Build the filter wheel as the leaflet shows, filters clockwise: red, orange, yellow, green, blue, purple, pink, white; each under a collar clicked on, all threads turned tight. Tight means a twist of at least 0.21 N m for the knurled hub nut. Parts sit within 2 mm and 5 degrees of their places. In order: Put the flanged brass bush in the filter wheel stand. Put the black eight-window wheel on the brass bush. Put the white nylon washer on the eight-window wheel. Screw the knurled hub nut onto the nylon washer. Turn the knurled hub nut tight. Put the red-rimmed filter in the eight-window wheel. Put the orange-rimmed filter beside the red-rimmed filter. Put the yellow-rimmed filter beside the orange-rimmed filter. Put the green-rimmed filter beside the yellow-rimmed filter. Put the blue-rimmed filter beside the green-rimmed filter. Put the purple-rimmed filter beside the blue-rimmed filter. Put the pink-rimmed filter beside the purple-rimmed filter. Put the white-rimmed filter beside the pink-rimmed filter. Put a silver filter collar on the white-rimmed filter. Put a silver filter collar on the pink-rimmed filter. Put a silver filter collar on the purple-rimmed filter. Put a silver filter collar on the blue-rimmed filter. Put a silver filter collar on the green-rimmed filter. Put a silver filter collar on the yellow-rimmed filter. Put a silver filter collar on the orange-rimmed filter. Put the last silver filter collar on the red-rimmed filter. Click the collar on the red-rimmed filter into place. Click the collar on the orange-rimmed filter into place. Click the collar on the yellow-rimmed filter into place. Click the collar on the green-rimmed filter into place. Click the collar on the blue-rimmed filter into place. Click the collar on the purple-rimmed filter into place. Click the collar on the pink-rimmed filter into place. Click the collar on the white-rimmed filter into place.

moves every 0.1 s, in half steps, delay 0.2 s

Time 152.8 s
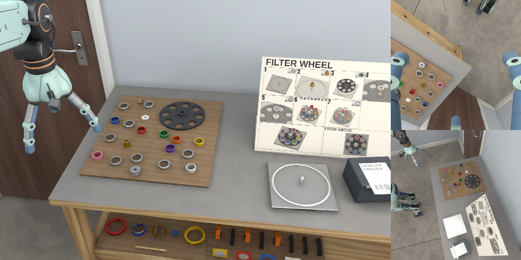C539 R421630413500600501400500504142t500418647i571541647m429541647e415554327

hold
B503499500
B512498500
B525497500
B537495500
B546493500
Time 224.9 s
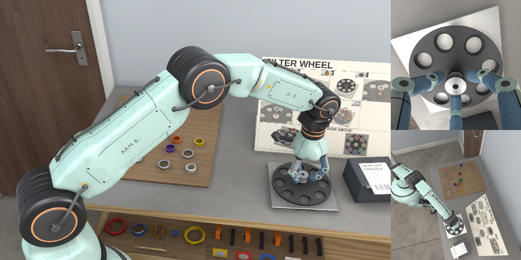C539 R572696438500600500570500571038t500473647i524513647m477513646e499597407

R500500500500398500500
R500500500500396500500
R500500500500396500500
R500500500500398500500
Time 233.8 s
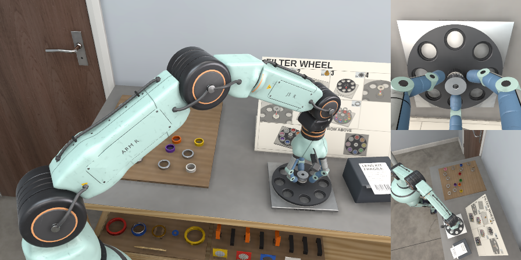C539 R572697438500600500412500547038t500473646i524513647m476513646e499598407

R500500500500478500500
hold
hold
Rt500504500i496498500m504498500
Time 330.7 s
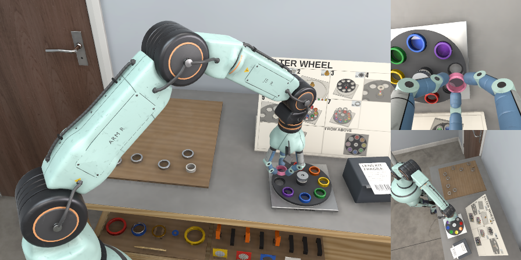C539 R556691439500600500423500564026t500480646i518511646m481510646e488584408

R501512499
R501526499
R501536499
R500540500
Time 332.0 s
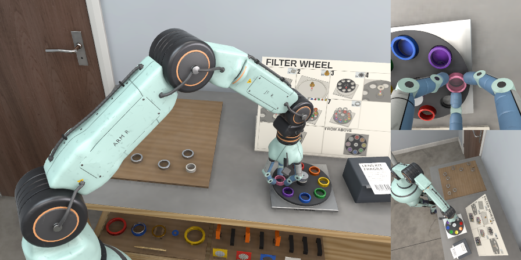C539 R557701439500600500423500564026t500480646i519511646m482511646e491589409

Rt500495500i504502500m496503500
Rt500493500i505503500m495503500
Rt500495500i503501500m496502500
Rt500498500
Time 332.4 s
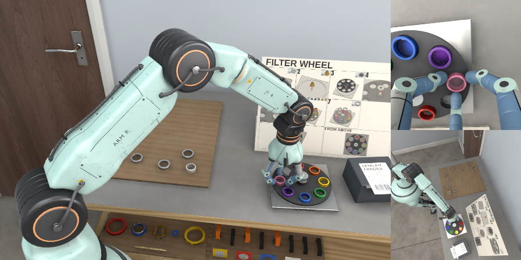C539 R557701439500600500423500564034t500476646i522513646m479513646e491589409

R500498500
R500486500
R499470501
R490458504
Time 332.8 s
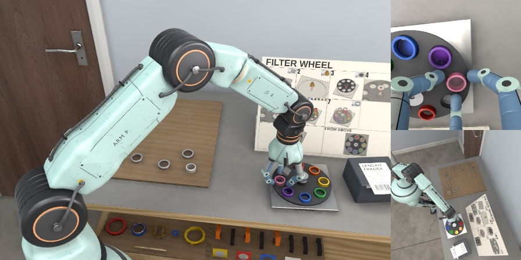C539 R557700439500600500423500564040t500472646i524514646m476514646e491589409

R477454505
R446466512
R419486518
R404496523
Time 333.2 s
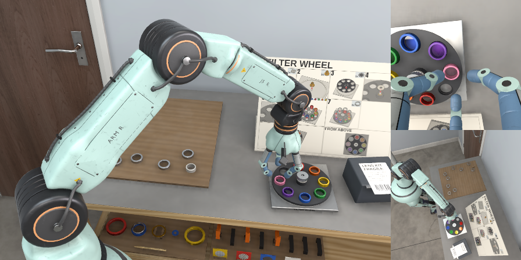C539 R553692440501600500423500564040t500472646i524514646m475514646e487584408

R404498523
R406500522499498501500
R404500521
R404500521
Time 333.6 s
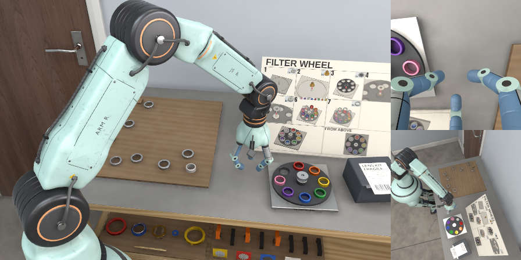C539 R532691445501600500423500564040t500472646i524514646m475514646e475575410

R404500523
R404502523
R407504521
R417508520
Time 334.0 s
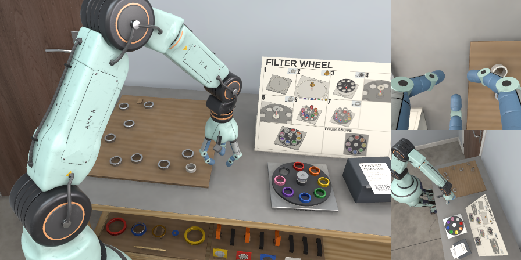C539 R511691451501600500423501563040t500472646i524514646m475514646e464568411

R429512517501498501500
R447512511
R466506507
R483502505
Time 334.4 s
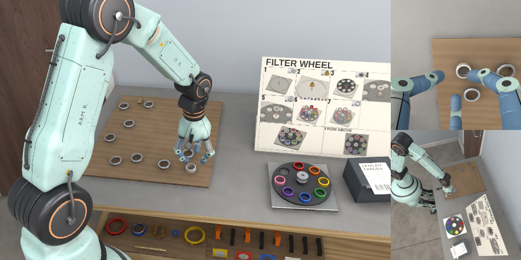C539 R494693455501600500422500563040t500472646i524514646m475514646e455565412

hold
hold
hold
R503526500
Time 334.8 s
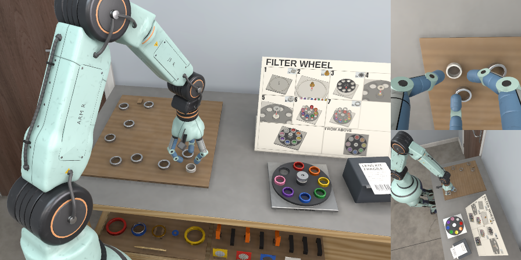C539 R491693456500600500422500563040t500472646i524514646m475514646e453565412

R504550499
R504550499
R501536499
R500516500
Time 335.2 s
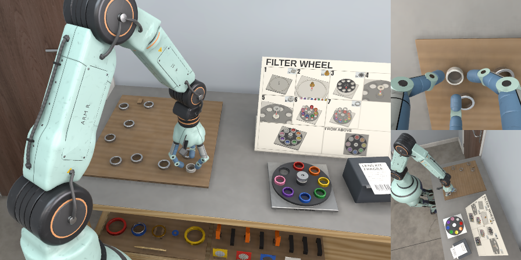C539 R491700456500600500422500563040t500472646i524514646m475514646e456568415

R499504499
R500500500
hold
Rt500505500i496498500m504498500
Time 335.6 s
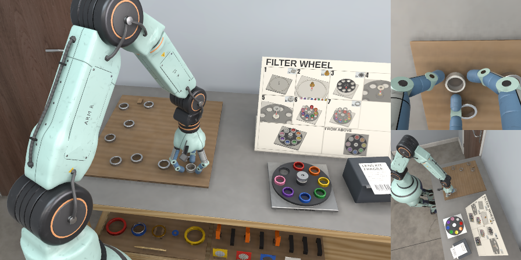C539 R491703455500600500422500563040t500472646i524514646m475514646e458570418

hold
Rt500505500i496498500m504498500
Rt500505500i496498500m504497500
Rt500505500i496498500
Rt500505500i496498500m504497500
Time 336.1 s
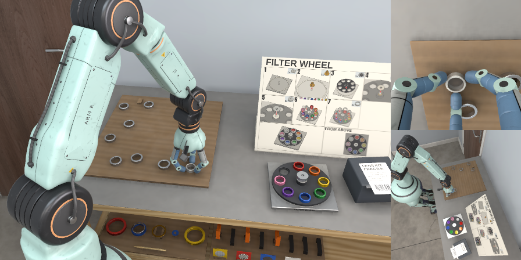C539 R491703456500600500422500563032t500477646i521512646m479513646e458570418

Rt500502499i497498499m502499499
Rt500505498i493496497m507496497
Rt500508496i489493495m511494495
Rt500509496i489493494m511494495
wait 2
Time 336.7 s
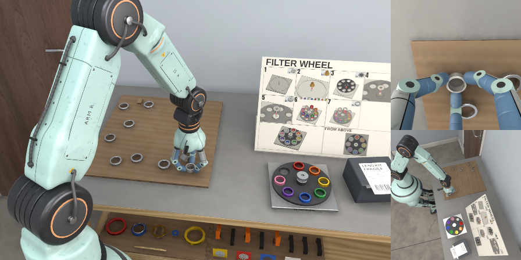C539 R491703456500600500422500563026t500480647i519511647m481511646e458570418

hold
R500492500m510494495
R500482500
R503464500
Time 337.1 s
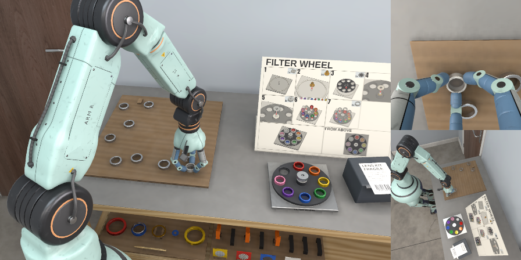C539 R491703456500600500422500563026t500480646i519511646m481511646e458570418

R510450499
R544450497500498500500
R579462494500496500500
R601478494499494501500
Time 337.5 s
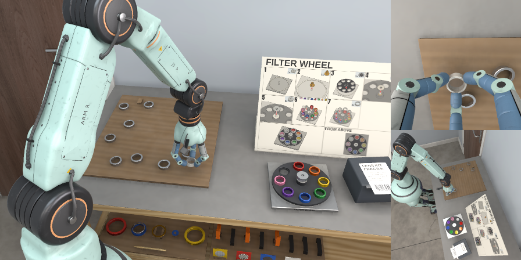C539 R492696456500600500422500563026t500480646i519510646m482511646e455566414

R605494492499494501500
R609500494499496499500
R609502494500496497500
R608502493501494499500
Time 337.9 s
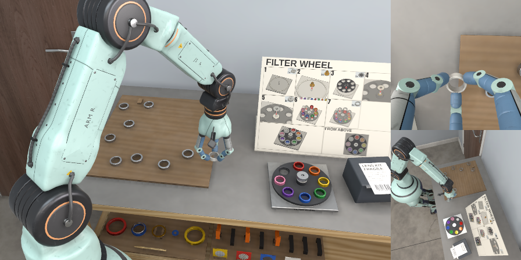C539 R512691454499600500420499560026t500480646i519510646m482511646e464569412

R609502491500494500500
R611500493499494499500
R606500494500496497500
R594500495501496499500
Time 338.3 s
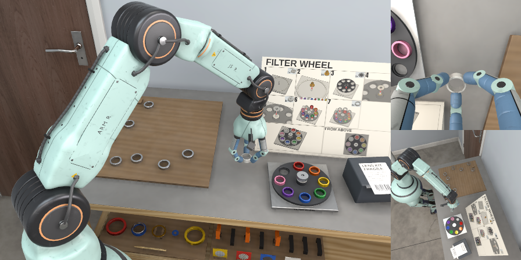C539 R536691452499600500418499557026t500480646i519510646m482511646e477578413

R577502494501494499500
R554502496
R537500499500496497500
R518498499
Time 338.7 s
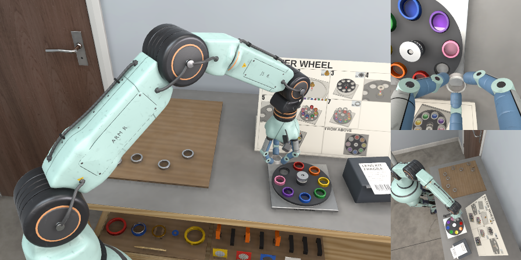C539 R557691450499600500415499553026t500480646i519510646m482511646e489589412

R506500500500498500500
hold
hold
R500514500
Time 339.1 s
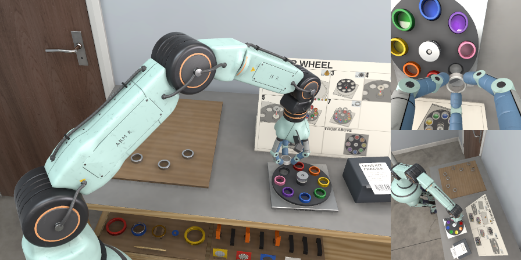C539 R562691450500600500414500551026t500480646i519510646m482511646e492592412

R501528501
R501540501
R500542500
R500532500
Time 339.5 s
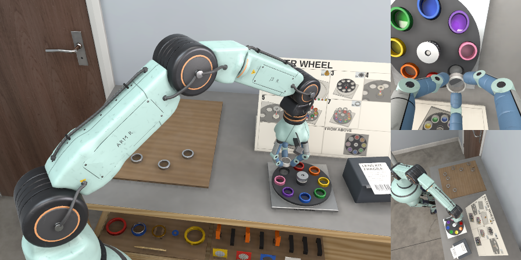C539 R562694450500600500414500551026t500480646i519510646m482511646e493594413

R500520500
R500508500
hold
R500502500
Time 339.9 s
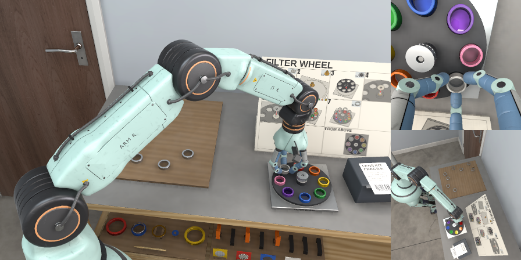C539 R562701450500600500414500551026t500480646i519510646m482511646e495597414

hold
Rt500506498i492496497m507495497
Rt500502499i497499499m502498499
Rt500499500i501500500m499501500
Rt500497500i503501500m497502500
Rt500495500i504502500m496503500
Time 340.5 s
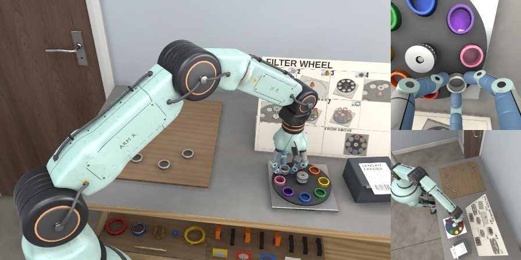C539 R562701450500600500414500551028t500480646i519511647m481512646e494597414

Rt500492500i505503500m494503500
Rt500492500i505504500m494503500
Rt500493500i505503500m494502500
R500500500m496502501
R500484500t500501500i499499500m501499500
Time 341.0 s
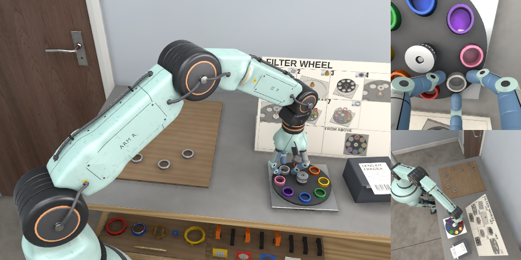C539 R562701450500600500414500551039t500473646i524513646m476514646e494597414

R497466500t500506499i492496498m507496499
R487454504t500510497i488493496m512493496
R471456507t500500501i500500501m500500501
R439470516
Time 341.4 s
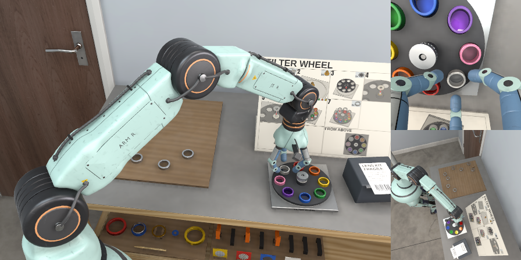C539 R562697450500600500414500551040t500472646i524514646m475514646e493595413

R409486525
R394494530
R393498532
R396500529
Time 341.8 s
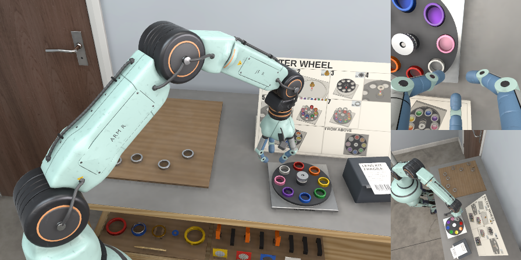C539 R549691454500600500414500551038t500472647i523513647m476514647e485585414

R396500529
R396500529
R394500530
R396502529
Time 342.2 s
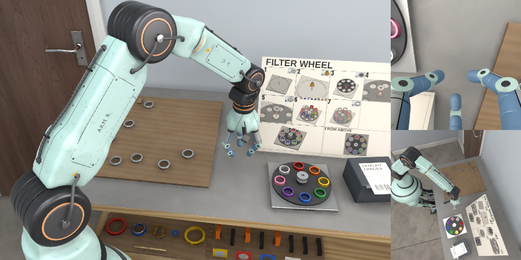C539 R526691460500600500414500551040t500472647i524514647m476514647e471576416

R397504527
R406508525
R416512524
R440512518
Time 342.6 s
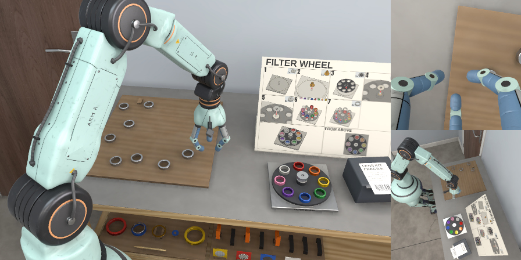C539 R503691467500600500414500551040t500472647i524514647m476514647e460571418

R463508510
R483504505
hold
R500502500500500500500
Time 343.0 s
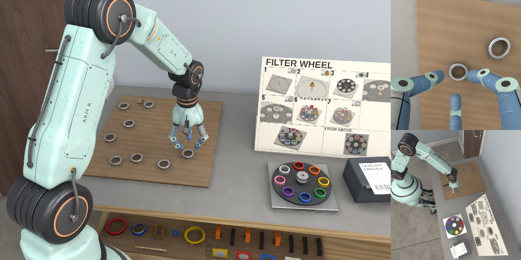C539 R489693471500600500414500551040t500472647i524514647m476514647e454570420

hold
hold
R500530500t500498500i503502500m498501500
R501558499
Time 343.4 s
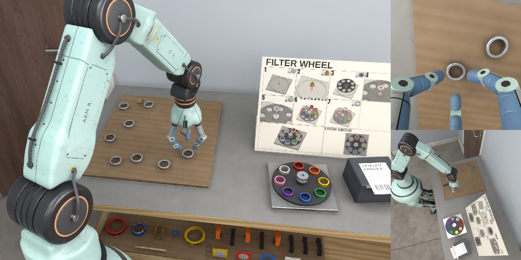C539 R489694471500600500414500551040t500472647i524514647m476514647e454570420

R501554499t500498500i502501500
R500532500
R499514499
R500506500
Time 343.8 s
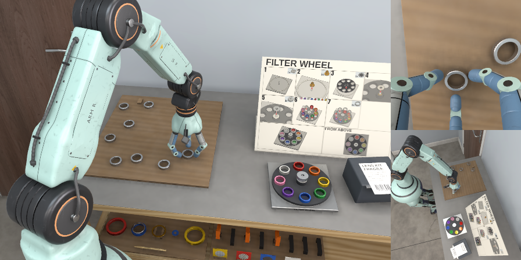C539 R489703471500600500414500551044t500470647i526515647m474515647e456574424

hold
hold
R500502500t500505500i496498500m504498500
R500500500
Rt500506500i495497500
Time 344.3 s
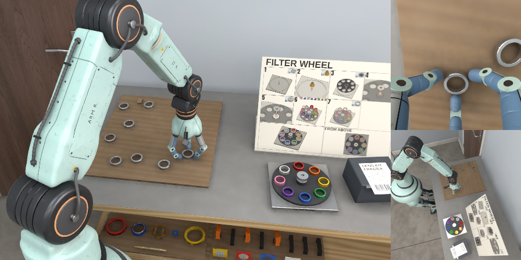C539 R489704471500600500414500551044t500470647i526515647m474515646e457575425

Rt500505500i496497500m504498500
Rt500503500i499500500m504498500
Rt500503498i496498498m504498498
Rt500507497i491494496m509495496
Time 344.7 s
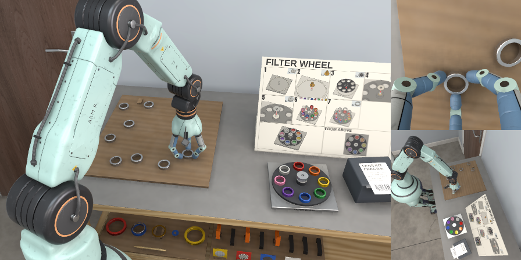C539 R489704471500600500414500551035t500475647i522513647m477513647e457575425

Rt500511495i485491493m513492493
hold
R500498500
R500492500m512493495
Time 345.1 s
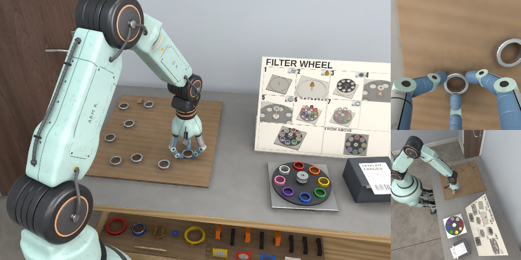C539 R489704471500600500414500551033t500476646i521512646m479512646e457575425

R500482500
R503464500
R510450496
R536448489
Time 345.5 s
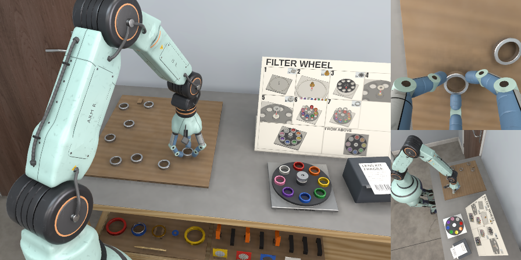C539 R489701471500600500414500551033t500476646i521512646m479512646e456574424

R566458483
R586476478
R596492474
R596500474500498500500
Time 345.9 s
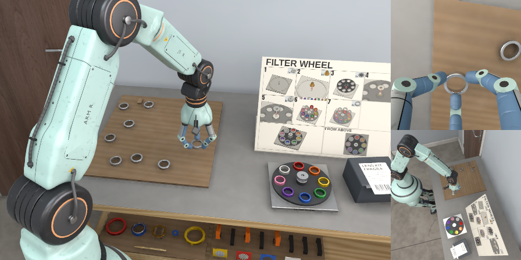C539 R499691468500600500414500551033t500476646i521512646m479512646e457570419

R594502472
R594500472
R596500474
R596500474
